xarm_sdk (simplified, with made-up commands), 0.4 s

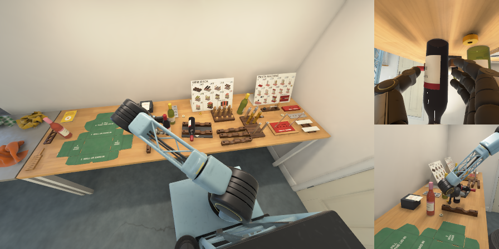R 676 213 82, -23 -84 -49, 97 -26 0, 76, tips 0 -51 176, 30 48 178, 0 48 178, -30 48 178. Base. Camera 14 186 921, 61 -14 -78, -23 -97 0
arm.set_servo_cartesian([675.8, 212.7, 82.1, 179.6, 60.4, 74.4])
arm.set_gripper_position(423)
arm.move_thumb(0.0, -51.3, 175.7)
arm.move_index(30.3, 47.7, 178.1)
arm.move_middle(0.0, 47.8, 177.9)
arm.move_ring(-30.3, 48.1, 178.2)
base.move(0.0, 0.0, 0.0)

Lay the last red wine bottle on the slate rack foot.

arm.set_servo_cartesian([674.0, 204.6, 77.3, 179.5, 60.3, 74.5])
arm.set_gripper_position(397)
arm.move_thumb(0.0, -48.5, 176.0)
arm.move_index(30.3, 47.3, 178.1)
arm.move_middle(0.0, 45.8, 178.2)
arm.move_ring(-30.3, 45.7, 177.9)
